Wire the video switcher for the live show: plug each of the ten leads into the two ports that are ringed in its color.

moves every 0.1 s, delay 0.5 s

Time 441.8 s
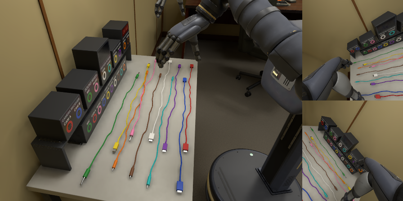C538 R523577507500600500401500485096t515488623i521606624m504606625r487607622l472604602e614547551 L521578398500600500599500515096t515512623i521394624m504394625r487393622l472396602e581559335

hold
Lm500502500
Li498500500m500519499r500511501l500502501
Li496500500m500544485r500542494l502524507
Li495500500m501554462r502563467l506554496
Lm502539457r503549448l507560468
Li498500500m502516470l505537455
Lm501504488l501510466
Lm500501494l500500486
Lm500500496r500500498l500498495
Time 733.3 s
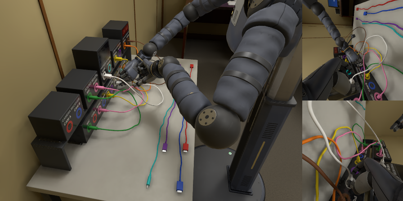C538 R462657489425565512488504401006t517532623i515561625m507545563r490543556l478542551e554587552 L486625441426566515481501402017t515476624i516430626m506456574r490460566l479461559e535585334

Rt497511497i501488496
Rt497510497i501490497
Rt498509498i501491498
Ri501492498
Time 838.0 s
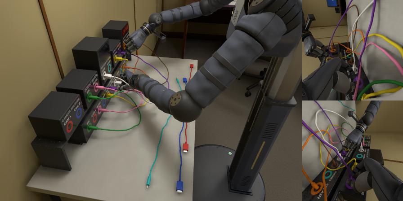C538 R469628517426565513484501401002t516536624i516561626m507545562r489543556l478542551e577584567 L463653474421557523476506403012t514472624i516435626m507455564r490457557l478459552e525602371

L519482507499490498500m499499502r500500502l501500501
L511490510499486497500r500500502l501500501
L506496511499483497500i499500500m500499502
L503500511498481497500
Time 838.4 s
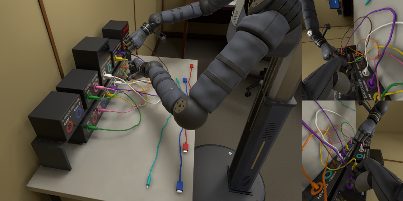C538 R469628517426565513484501401002t516536624i516561626m507545562r489543556l478542551e577584567 L475636472421557523476506403014t515474624i516433625m507458571r490459562l478460557e527600362

L502501511498481496500m500500501l500501501
L502502512498481496500
L501502512498482497500
L501502511499484498500
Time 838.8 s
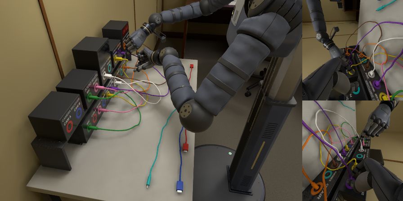C538 R469628517426565513484501401002t516536624i516561626m507545562r489543556l478542551e577584567 L485626474420559513489506401014t515474624i516432625m506457573r490459565l478460558e532606366

Rt497531485i507461478 L501503509499486498500
L499502506499490498500
L498502504499494498500
hold
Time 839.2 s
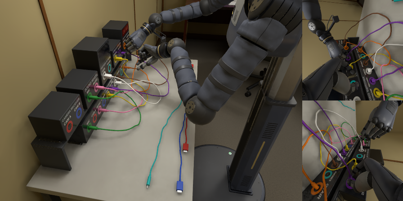C538 R469628517426566513484501401002t516536624i516561626m507545562r489543556l478542551e577584567 L487626477423563489517504401014t515474624i515432625m506457574r490459566l478461560e539614383

L498502501500499500500
hold
hold
hold
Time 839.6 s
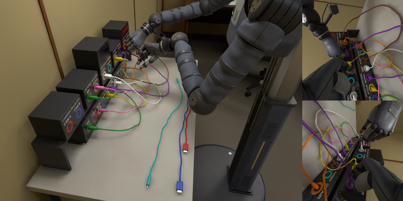C538 R469628517426566513484501401002t516536624i516561626m507545562r489543556l478542551e577584567 L488627480429565473537501407014t515474624i515432625m506457574r490459566l478461560e543616395

hold
L497501500
L496502501
L496502501
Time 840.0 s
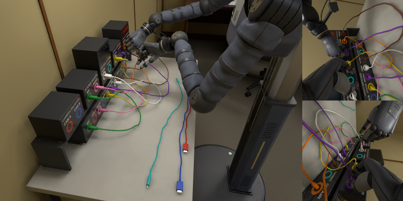C538 R469628517426566513484501401002t516536624i517561626m507545562r489543556l478542551e577584567 L488627480430565471539501408014t515474624i515432625m506457574r490459566l478461560e544616397

hold
hold
R493500506500497501500
R493500507500495501500t498530486
R492500505501499501500
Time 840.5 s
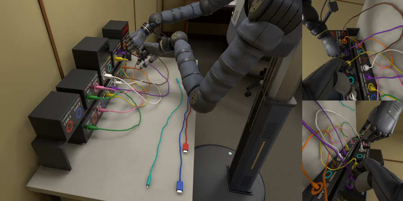C538 R469628517426566513484501401002t516536624i517561626m507545562r489543556l478542551e577584567 L488627481430565471539501408014t515474624i515432625m506457574r490459566l478461560e544616397

R491499501501505501500e495498500
R490499497500509501500e496502497
R490499496500510501500e497506495
R491500501500502501500t501531486
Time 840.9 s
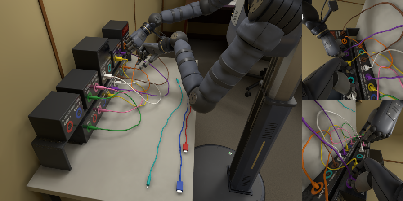C538 R469629518425566511487501401002t515536624i517561626m507545562r489543556l478542551e577584567 L488627481430565471539501408014t515474624i515432625m506457574r490459566l478461560e544616397

R494500507500494501500t509532486i506463479
R497501509500489500500t519532487i505470482
R498499508500490501500t524530489i504480488
R498496502500498501500t523518494i503487491
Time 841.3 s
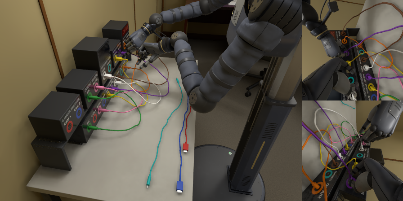C538 R468628517426565516480501402002t511535624i517560626m507545562r489543556l478542551e577584567 L488627481430565471539501408014t515474624i515432625m506457574r490459566l478461560e544616397

R500500495500506500500t509510496i500500501
R499500493500510500500t509510495i500499500
R499500494500508500500t506483509i496521513m499497512r501497510l501497508e499502498
Rt505480509i496520512
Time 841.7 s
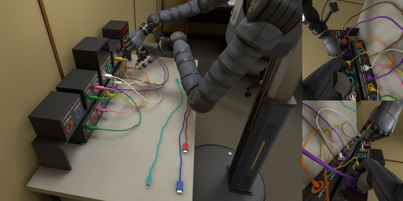C538 R467629519425565510488501401000t505556615i521532613m507546562r489543556l478542551e575581568 L487628481430565471539501408014t515474624i515432625m506457574r490459566l478461560e544616397

R500500500500501500500t505482508
Rt506489505l500500502
hold
Rt506493504
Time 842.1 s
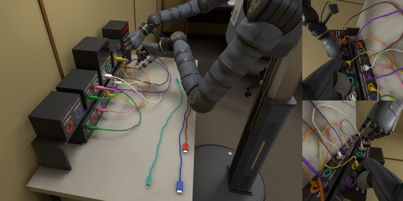C538 R466628518426565516480501402000t511558615i521531614m507546563r490542557l478542551e575581568 L487627481430565471539501408014t515474624i515432625m506457574r490459566l478461560e544616397

Rt506495502i500508504m500500498r500501498l500501499
Ri500507503m500500497r500500497l500501498
Rm500500497l501500497
Rt505495502i500506503m500500497r500500497l500500498
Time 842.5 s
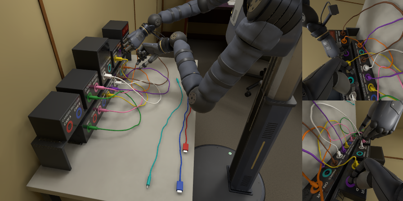C538 R466628518426565517478501402000t508550621i519539621m506543574r490540566l479539559e575581568 L487627481430565471539501408014t515474624i515432625m506457574r490459566l478461560e544616397

Ri501507503m500500497l500501498
Rt504495502
Rr499501499
hold
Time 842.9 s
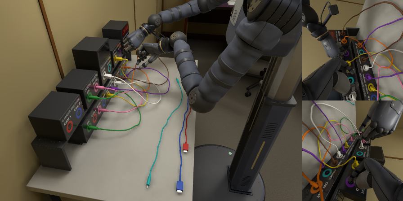C538 R466628518426565517478501402000t508550621i519540621m506543572r491540564l479540558e575581568 L487627481430565471539501408014t515474624i515432625m506457574r490459566l478461560e544616397

R502500500t503494502i502507503
R504500499t503489503i501512505m500500502r500500502l500499501
R510501498500499500500t502483503i500519505m500500505l501498503
R516503498500497500500t502484502i500519503m500500505r500500502
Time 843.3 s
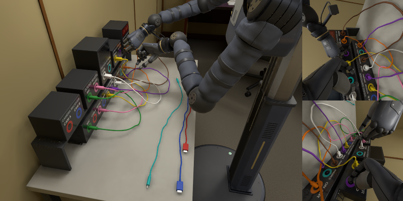C538 R466628518426565517478501402000t509549621i520540621m506543569r490540561l478540555e575581568 L487627481430565471539501408014t515474624i515432625m506457574r490459566l478461560e544616397

R522504498499497500500i499512500r500500502l501499502
R527504497499497500500t502496500i499506499r500500502l500500502
R529506497499496500500i498503499r500500502
R529509497499495500500
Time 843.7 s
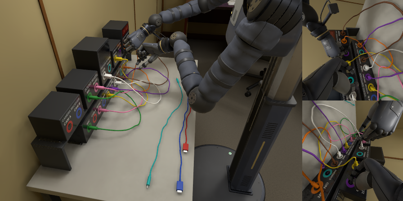C538 R467629517426565517479501402000t510543622i521549625m506543570r490541562l478540556e576581568 L487627481430565471539501408014t515474624i515432625m506457574r490459566l478461560e544616397

R524515497500496499500t501499501i498500500
R516522498500498499500i498500500
R507527499i498500500
R501530500t501500500i498500499
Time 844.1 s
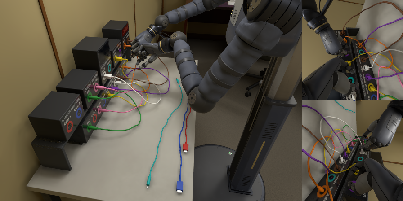C538 R478630516425565513483500401009t512530623i520564627m506543574r490541565l479539559e582579571 L487627481430565471539501408014t515474624i515432625m506457574r490459566l478461560e544616397

R497528501
R495524501t502500500
R495518501t501500500
R496511500
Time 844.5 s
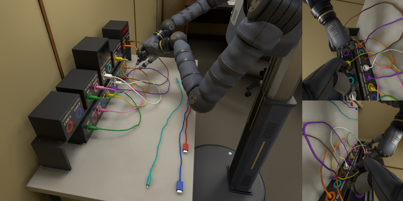C538 R486638515425566509488500401010t513529624i517564626m506543574r490541566l479539560e587577573 L487627481430565471539501408014t515474624i515432625m506457574r490459566l478461560e544616397

R498506501
hold
R500500500
hold
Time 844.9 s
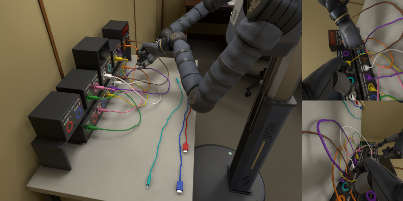C538 R485649515425566509488500401010t515529624i516564625m506543574r490541566l479539560e584580571 L487627481430565471539501408014t515474624i515432625m506457574r490459566l478461560e544616397

hold
R500498500t500505500i500496500
R500496500
Rt500505500i500496500
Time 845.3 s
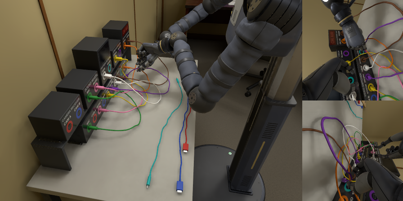C538 R484652516425566509488500401010t515529624i516564625m506543574r490541566l479539560e584583569 L487627481430565471539501408014t515474624i515432625m506457574r490459566l478461560e544616397

Rt500504500i500496500
Rt500504500i500496500
Rt500504500i500495500
Rt500504500i501495500
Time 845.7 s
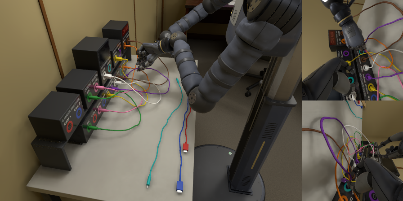C538 R484651516425566509488500401008t515530624i516563625m506543574r490541566l479539560e583582569 L487627481430565471539501408014t515474624i515432625m506457574r490459566l478461560e544616397

Rt500504500i501495500
Rt500506500i501494500
Rt500507500i501494499
Rt500509499i501492498
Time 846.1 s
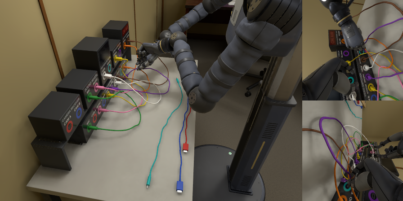C538 R484651516425566509488500401000t515537624i516557625m506543574r490541566l479539560e583582570 L487627481430565471539501408014t515474624i515432625m506457574r490459566l478461560e544616397

Rt500507497i501493498
Rt501512496i502487496m500500498r500500499l500501498
Rt501517493i503482493m500500497r500500497l501500497
Rt501520493i503481493m500500497l501501497
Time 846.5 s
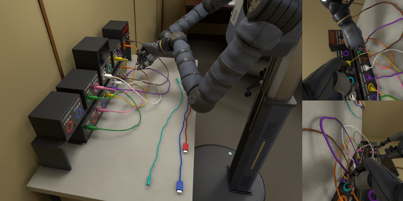C538 R484651516425566509488500401000t515538626i516554626m506543574r490541566l479539560e583582570 L487627481430565471539501408014t515474624i515432625m506457574r490459566l478461560e544616397

R500499500m500500497r500500497l501501497
R500497500m500500497r500500497
R501495500m500500497l500500498
R501491500m500500497r500500497l500500498
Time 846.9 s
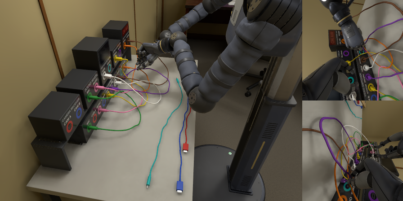C538 R484651516425566509488500401000t515538626i517554626m506543573r490541565l478539559e583582570 L487627481430565471539501408014t515474624i515432625m506457574r490459566l478461560e544616397

R502486500m500500497l500500498
R504482500m500500497r500501497l500501498
R506480499m500500497l500501498
R509480499500504500500m500501498r500501498
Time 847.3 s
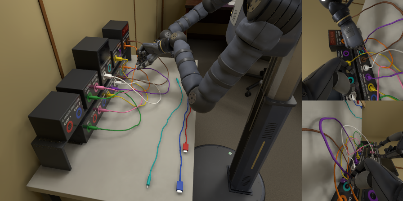C538 R484650516425566509488500401000t515538626i517553626m506544569r490541561l479540555e583582570 L487627481430565471539501408014t515474624i515432625m506457574r490459566l478461560e544616397

R511481500500508500500m500501498r500501499l500501499
R510483501500508500500
R509486502500507500500r499501499
R506491502500505500500
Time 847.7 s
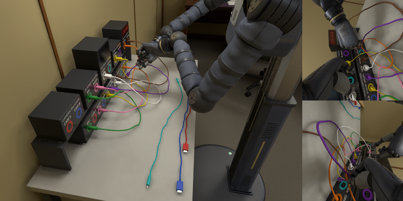C538 R485645516425566509488500401000t515538626i517553626m506544566r490541558l479540553e585578572 L487627481430565471539501408014t515474624i515432625m506457574r490459566l478461560e544616397

R503495501500503500500r500501499
hold
hold
hold
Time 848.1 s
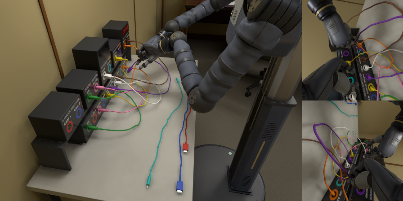C538 R490636516426566516478500402000t515538626i517553626m506545563r490542557l478542551e592580572 L487627481430565471539501408014t515474624i515432625m506457574r490459566l478461560e544616397

hold
hold
hold
R502498499
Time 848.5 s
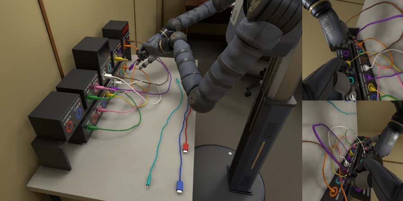C538 R491634517427566519475500403000t515538626i517553626m506545563r490543556l478542551e596581571 L487627481430565471539501408014t515474624i515432625m506457574r490459566l478461560e544616397

R504495498
R508490496500501500500
R511486495500502501500
R517487494500503500500
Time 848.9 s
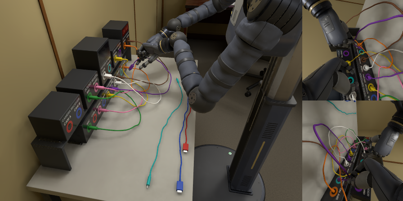C538 R491634517427566519475500403000t515538626i517553626m506545563r490543556l478542551e596581571 L487627481430565471539501408014t515474624i515432625m506457574r490459566l478461560e544616397

R522489495500506500500
R525495497500510500500
R525502499500513500500
R524508501500514500500
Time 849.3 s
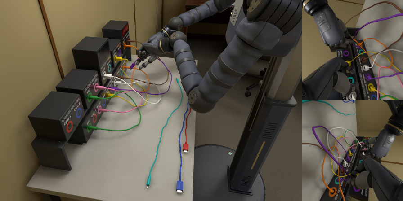C538 R494631515427566520474500404000t515538626i517553626m506545563r490543556l478542551e598581572 L487627481430565471539501408014t515474624i515432625m506457574r490459566l478461560e544616397

R521513501500514500500
R518518501501514500500
R515522500501514500500
R512524499501513500500
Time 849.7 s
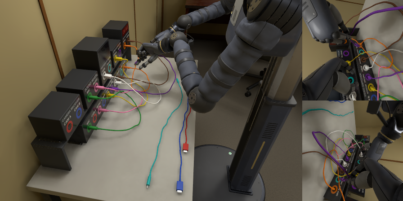C538 R503628514430566527463500407000t515538626i517553626m506545563r490543556l478542551e607583570 L487627481430565471539501408014t515474624i515432625m506457574r490459566l478461560e544616397

R511524498500513500500
R510524496500510500500
R510525495500507500500
R509525494501505500500
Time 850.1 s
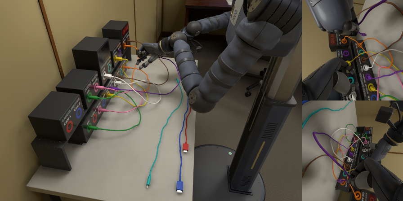C538 R512634515437566541445500417000t515538626i517553626m506545563r490543556l478542551e621594558 L487627481430565471539501408014t515474624i515432625m506457574r490459566l478461560e544616397

R509525493
R508525492500502500500
R507525493
R506523494
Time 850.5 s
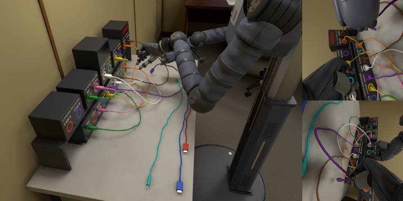C538 R517645515445566551432500427000t515538626i517553626m506545563r490543556l478542551e631604541 L487627481430565471539501408014t515474624i515432625m506457574r490459566l478461560e544616397

R505519495
R504513497
R502508498
R501504499
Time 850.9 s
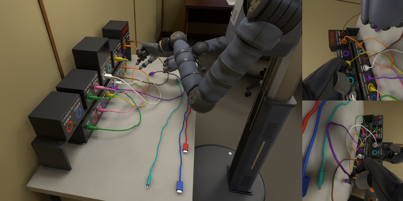C538 R521656512447566554428500430000t515538626i517553626m506545563r490543556l478542551e636607529 L487627481430565471539501408014t515474624i515432625m506457574r490459566l478461560e544616397

hold
hold
Ri503482493
Rt501513495i502489496m500500502r500499502l500499501
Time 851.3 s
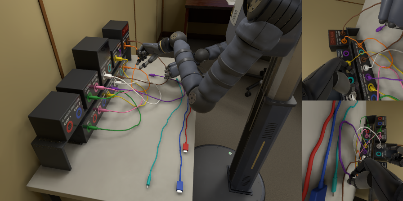C538 R523663510447566554428500430000t515538626i517553626m506545563r490543556l478542551e638609523 L487627481430565471539501408014t515474624i515432625m506457574r490459566l478461560e544616397

Rt500499498i500503499m500499507r500498506l501499502
Rt500490499i499511499m500500508l501498507
Rt499489499i498513499m500500506r500499507
Rt499490500i498511500m500501503
Rt500496500i499504500m500500502r500499503l500500502
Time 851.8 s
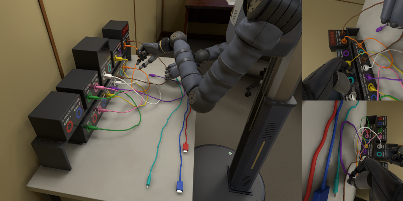C538 R523664510447566554428500430000t515538626i516553626m506545563r490543556l478542551e638609522 L487627481430565471539501408014t515474624i515432625m506457574r490459566l478461560e544616397

Rm500500502r500500502
hold
Rm500499501
R500499500m500499501
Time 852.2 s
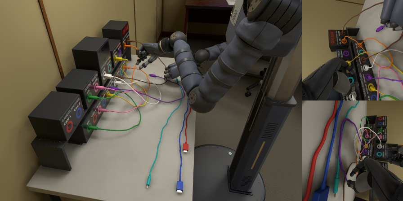C538 R523664510447566554428500430008t515531624i516562625m506544571r490541563l479540557e638609522 L487627481430565471539501408014t515474624i515432625m506457574r490459566l478461560e544616397

R500495500
R499491501
R495485504500499501500
R491482508500497501500
R486486512501492502500
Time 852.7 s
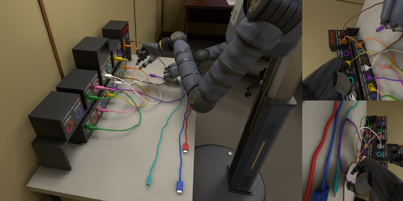C538 R523663510447566554428500430014t515527624i515567625m506544574r490541566l479540559e638609522 L487627481430565471539501408014t515474624i515432625m506457574r490459566l478461560e544616397

R481493516501488504500
R479498518501486505500
R479500518501486505500
R484499514501490503500
